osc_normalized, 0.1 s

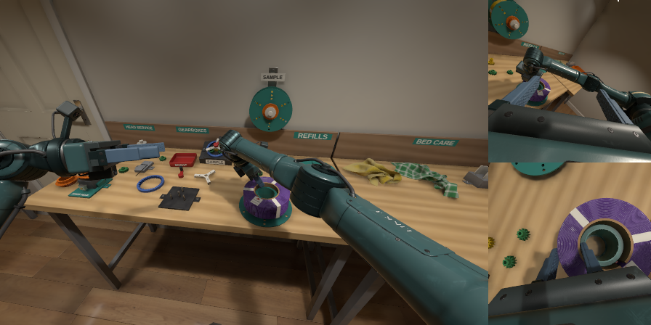R 643 -143 898, 12 -47 -87, -96 -27 1, 42. L 458 119 1151, 20 -98 -7, -90 -21 37, 110. Base. Camera 119 -13 1321, 84 -12 -54, -14 -99 0

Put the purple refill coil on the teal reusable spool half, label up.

[0.000, 0.000, 0.000, 0.000, 0.000, 0.000, 0.48, 0.000, 0.000, 0.000, 0.000, 0.000, 0.000, -1.00, 0.000, 0.000, 0.000]
